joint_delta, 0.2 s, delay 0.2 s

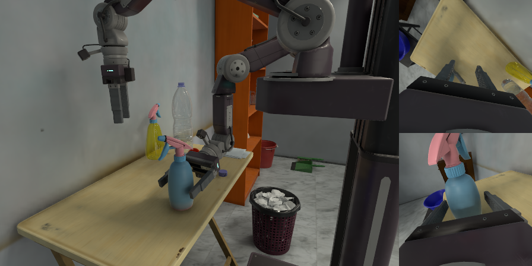R joints -39 100 80 140 76 0, 346 255 67, 18 95 -26, 98 -18 0, 103. L joints 8 50 74 0 57 -161, 524 253 256, 0 -1 -100, 46 -89 0, 60. Torso joints 718. Camera 32 766 388, 41 -87 -27, -91 -42 -1

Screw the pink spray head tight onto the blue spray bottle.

R534482569474537464500
